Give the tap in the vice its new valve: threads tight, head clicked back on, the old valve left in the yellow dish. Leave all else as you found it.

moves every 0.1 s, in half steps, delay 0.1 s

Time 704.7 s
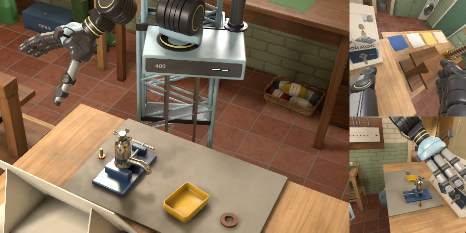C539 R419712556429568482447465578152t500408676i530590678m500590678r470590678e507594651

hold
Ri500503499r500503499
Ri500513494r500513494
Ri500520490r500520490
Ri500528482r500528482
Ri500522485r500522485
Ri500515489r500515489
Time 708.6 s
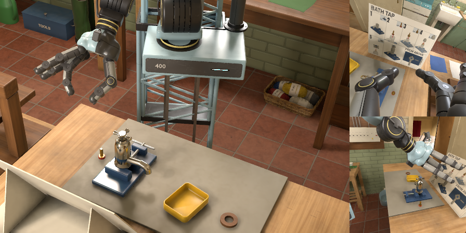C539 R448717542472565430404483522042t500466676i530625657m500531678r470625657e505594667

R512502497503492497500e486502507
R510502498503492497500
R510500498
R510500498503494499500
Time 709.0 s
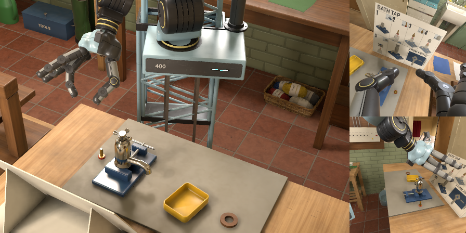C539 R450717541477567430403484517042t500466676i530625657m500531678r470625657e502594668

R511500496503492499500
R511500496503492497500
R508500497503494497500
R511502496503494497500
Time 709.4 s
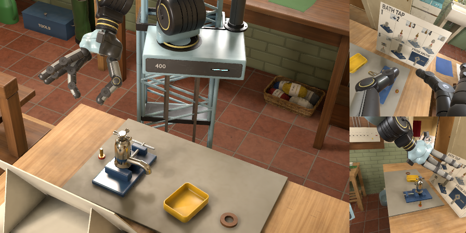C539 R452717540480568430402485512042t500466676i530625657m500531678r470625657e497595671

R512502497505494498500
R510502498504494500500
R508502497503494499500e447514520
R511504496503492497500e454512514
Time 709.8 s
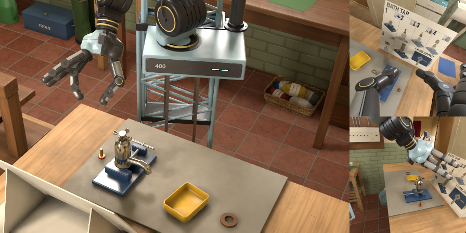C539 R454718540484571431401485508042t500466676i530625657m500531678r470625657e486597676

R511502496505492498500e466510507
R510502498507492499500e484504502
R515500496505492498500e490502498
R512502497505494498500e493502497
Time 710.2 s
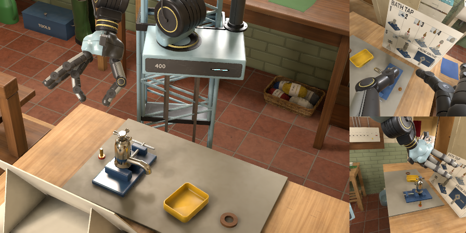C539 R456718539488573432401486503042t500466676i530625657m500531678r470625657e480598677

R511502496505494498500e493502497
R516502494508490497500e492502494
R524502491512486497500e488502488
R529502489515484496500e486502483
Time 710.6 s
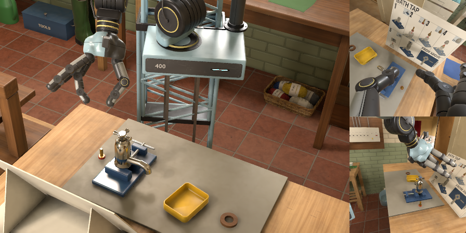C539 R459719538492576435401488497042t500466676i530625657m500531678r470625657e479599676

R533502491517484497500
R531502490519484497500
R533502491519486497500e503496464
R532504488521486498500e522490455
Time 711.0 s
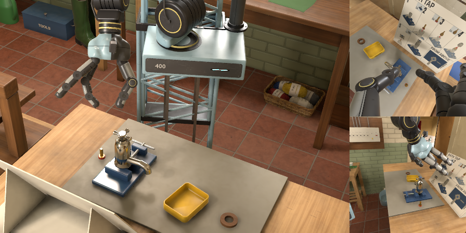C539 R465719537500583444402490485042t500466676i530625657m500531678r470625657e476599672

R534504489522488501500e537488448
R531504490520488500500e538490449
R524502491517492501500e541490453
R521502492515492500500e536492459
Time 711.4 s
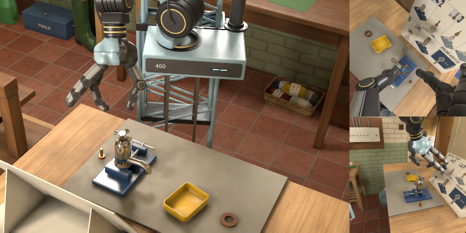C539 R471720535505590456403493476042t500466676i530625657m500531678r470625657e482597663

R520500494514494502500e524496467
R515500496512496503500e511498476
R507500499e503500488
Re500500496
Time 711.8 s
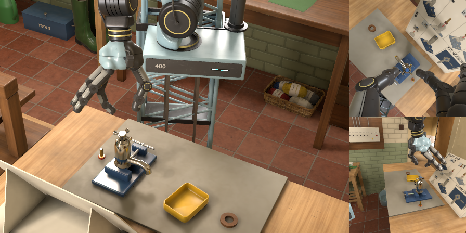C539 R476721534505594466404495471042t500466676i530625657m500531678r470625657e487596656

R500500500
hold
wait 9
R500498500
hold
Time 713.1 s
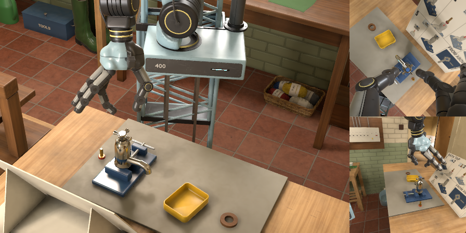C539 R476721534505594466404495471042t500466676i530625657m500531678r470625657e487596656

R500496500
hold
R500496500
R500496500498500499500
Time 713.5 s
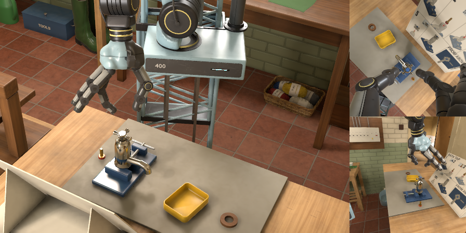C539 R476720534505594466404495471042t500466676i530625657m500531678r470625657e488596656

R500494500
R499494502497500501500
R500494500
R500494500
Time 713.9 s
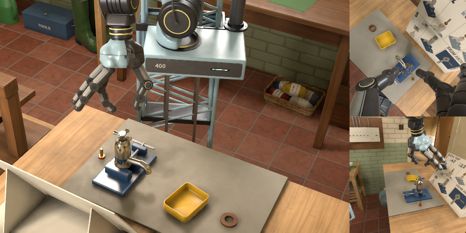C539 R476719534505593465404494471042t500466676i530625657m500531678r470625657e489596657

R500494500
R497494501
R499492502497500501500
R499492502
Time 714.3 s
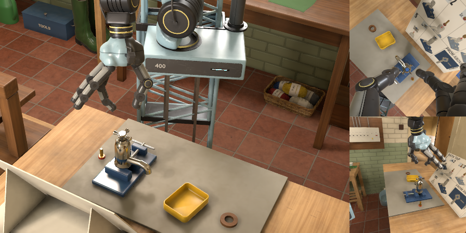C539 R475718534505593464404494471042t500466676i530625657m500531678r470625657e490595657

R499492502497500501500
R500494500
R500494500499500502500
R502492501
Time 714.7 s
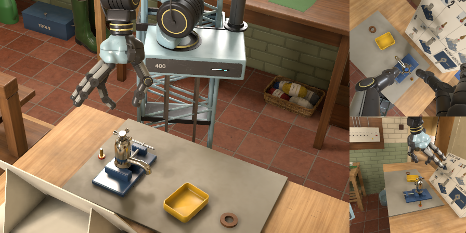C539 R475717534504593463405493471042t500466676i530625657m500531678r470625657e491595659

R501492503497500501500e512498508
R499492502497500501500e512498508
R497494501e514498504
R500494500499500502500e512500503
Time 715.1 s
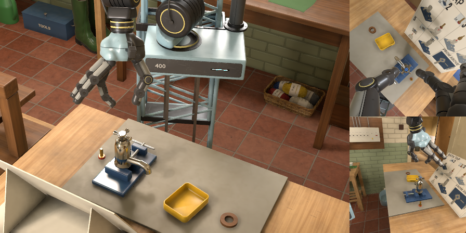C539 R475715534503592461405491471042t500466676i530625657m500531678r470625657e494595660

R500494500e512498503
R501494503e512498503
R502494501497500501500e514498504
R500496500e514498504
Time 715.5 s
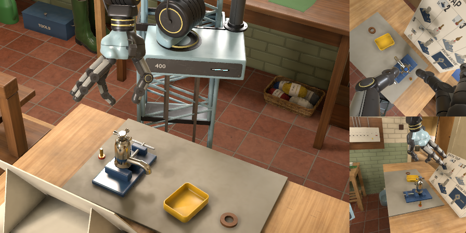C539 R475714534502592461405490471042t500466676i530625657m500531678r470625657e496594660

R499496502499500502500e513498501
Re513498499
R500498500499500502500e513498499
Re513498499
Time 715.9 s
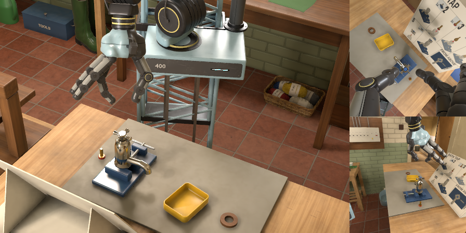C539 R475713535502592460405489471042t500466676i530625657m500531678r470625657e499594661

R499498502499500502500
Re514500498
R500500500
R500502500499502502500e519498493
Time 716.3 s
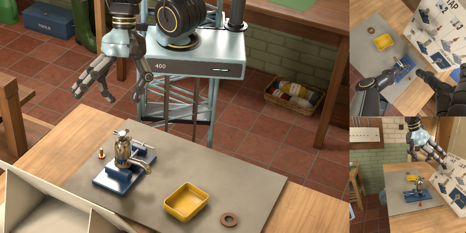C539 R475713535501592460405488472042t500466676i530625657m500531678r470625657e502594661

Re513498495
R497504501
R500504500502500501500
R500504500
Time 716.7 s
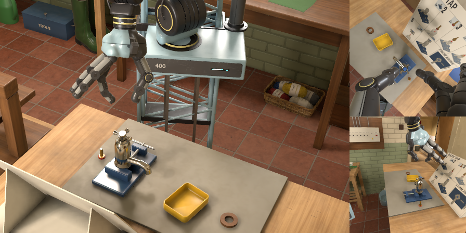C539 R475713535500591459405487472042t500466676i530625657m500531678r470625657e504593660

R501504498e513500491
R500506500e515500491
R498508499e514500489
R500508500502500501500e511500490
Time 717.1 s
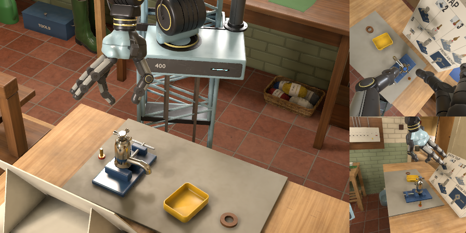C539 R475714535499592460405487472042t500466676i530625657m500531678r470625657e506594658

R500508500
R498508499
R498510499
R497510501
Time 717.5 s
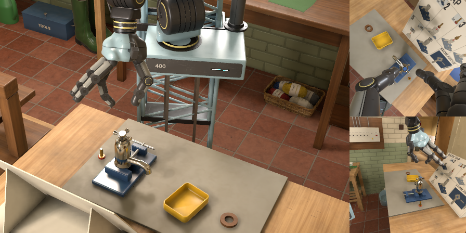C539 R475716535499592461405487472042t500466676i530625657m500531678r470625657e507594656

R499510502503500499500
R500510500
R500510500
R500512500
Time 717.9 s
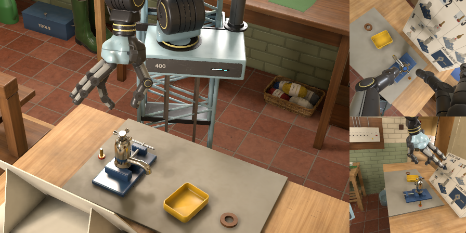C539 R475718535499593462405488472042t500466676i530625657m500531678r470625657e508594654

R497510501503502499500
R498512499
R498510499
R500510500501500498500e497502492
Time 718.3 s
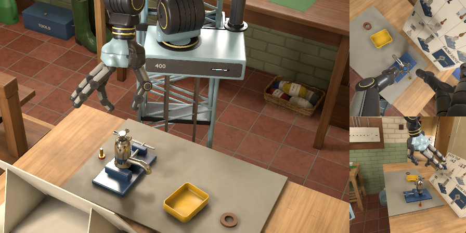C539 R474720535499593463405488472042t500466676i530625657m500531678r470625657e509594652

R499510502e494502493
R497514501e493502490
R498516499502500496500
R498516499
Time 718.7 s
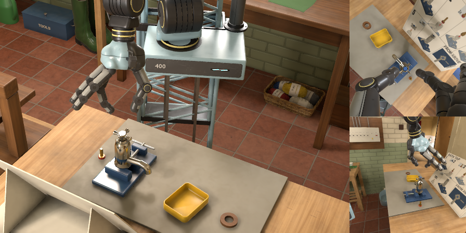C539 R474722535500593463405489472042t500466676i530625657m500531678r470625657e509594651

R498516499
R499512502501500498500
R501508503501500498500
R499508502
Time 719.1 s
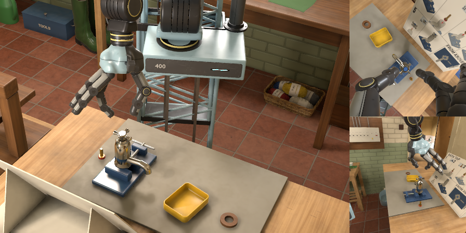C539 R474725535501593464404491472042t500466676i530625657m500531678r470625657e508594648

R498510499501500498500e490502493
R498510499501500498500
R497508501
R497510501502500496500
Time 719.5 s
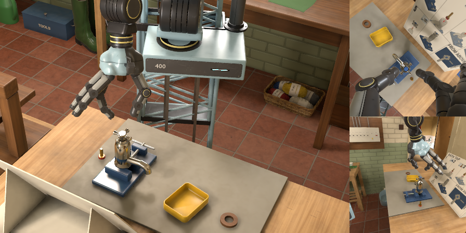C539 R474726535502594465404492472042t500466676i530625657m500531678r470625657e508595647

R500508500
R500506500
R500504500
R499504502501502498500
